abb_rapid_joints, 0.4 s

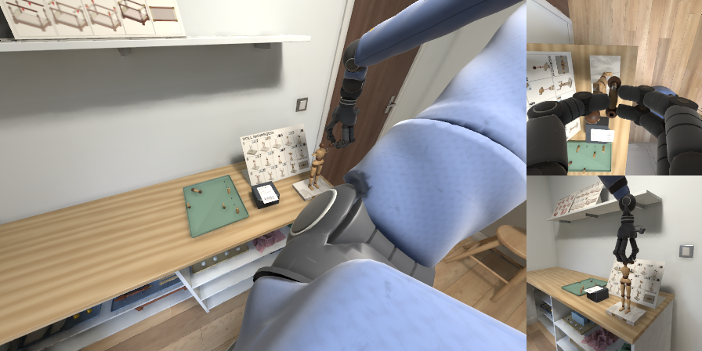R joints 29 138 -62 113 -54 29 -60, 221 -864 308, 0 0 -100, -83 55 1, 9, tips 0 -18 158, 15 14 161, -15 14 160. Torso joints 720. Base. Head -56 40. Camera 99 -80 725, 43 -63 -64, -83 -56 0
MoveAbsJ [29.3,138.0,-61.7,113.1,-54.3,28.8,-60.5], vmax, fine, tool0;
g_MoveTo 9.2;
Set_thumb [0.0,-17.5,158.5];
Set_index [15.2,14.1,160.5];
Set_middle [-15.2,14.2,160.2];
Set_torso [719.8];
Set_base [0.0,0.0,0.0];
Set_head [-56.2,39.8];

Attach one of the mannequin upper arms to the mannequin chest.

MoveAbsJ [28.8,136.9,-61.9,111.8,-53.8,28.2,-61.2], vmax, fine, tool0;
g_MoveTo 0.0;
Set_thumb [0.0,-12.9,156.2];
Set_index [15.2,10.1,157.5];
Set_middle [-15.2,10.6,158.5];
Set_base [0.0,-0.1,0.0];
Set_head [-56.1,39.8];
